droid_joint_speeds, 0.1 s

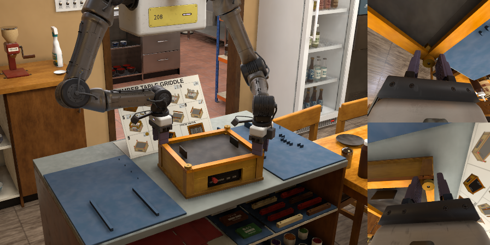R joints 18 35 -90 119 18 -84 -2, 161 -104 128, 1 0 -100, -100 0 -1, 36. L joints 16 20 -39 89 25 -90 61, 432 165 128, 0 0 -100, -43 90 0, 36. Torso joints 652. Base. Camera 1552 -826 846, -79 47 -38, 51 86 0

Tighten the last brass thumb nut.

[0.05, -0.01, -0.09, -0.02, 0.00, 0.03, -0.31, 1.00, -0.05, -0.03, 0.10, 0.01, -0.06, -0.02, 0.30, 1.00, 0.000, 0.000, 0.000, 0.00]
